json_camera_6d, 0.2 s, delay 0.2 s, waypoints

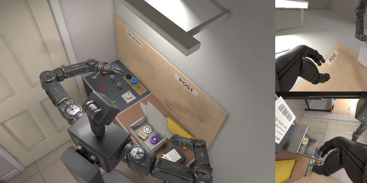R 249 299 1557, -8 -23 97, -99 9 -6, 29, tips 12 18 104, 20 61 105, 5 60 106, -8 34 55, -18 33 50. L -113 -111 1596, 81 41 42, -53 21 82, 29, tips 13 -19 105, 20 -60 105, 5 -60 105, -8 -33 56, -17 -33 50. Base. Camera 1644, -1 -59 -81
{"right": {"position": [0.249, 0.299, 1.557], "rotation": [0.070, 0.968, 0.240, -0.994, 0.087, -0.061], "gripper": 0.029, "thumb": [0.012, 0.018, 0.104], "index": [0.020, 0.061, 0.105], "middle": [0.005, 0.060, 0.106], "ring": [-0.008, 0.034, 0.055], "little": [-0.018, 0.033, 0.050]}, "left": {"position": [-0.113, -0.111, 1.596], "rotation": [-0.246, 0.891, -0.383, -0.533, 0.206, 0.820], "gripper": 0.029, "thumb": [0.013, -0.019, 0.105], "index": [0.020, -0.060, 0.105], "middle": [0.005, -0.060, 0.105], "ring": [-0.008, -0.033, 0.056], "little": [-0.017, -0.033, 0.050]}, "base": [0.000, 0.000, 0.000]}

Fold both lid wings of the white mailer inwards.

{"right": {"position": [0.249, 0.299, 1.558], "rotation": [0.069, 0.968, 0.240, -0.994, 0.086, -0.061], "gripper": 0.029, "thumb": [0.013, 0.018, 0.105], "index": [0.020, 0.061, 0.105], "middle": [0.005, 0.059, 0.105], "ring": [-0.008, 0.033, 0.055], "little": [-0.018, 0.033, 0.050]}, "left": {"position": [-0.034, -0.006, 1.690], "rotation": [-0.629, 0.693, 0.353, -0.101, -0.523, 0.846], "gripper": 0.029, "thumb": [0.013, -0.018, 0.105], "index": [0.020, -0.060, 0.106], "middle": [0.005, -0.060, 0.105], "ring": [-0.008, -0.033, 0.056], "little": [-0.018, -0.033, 0.049]}, "base": [0.000, 0.000, 0.000]}
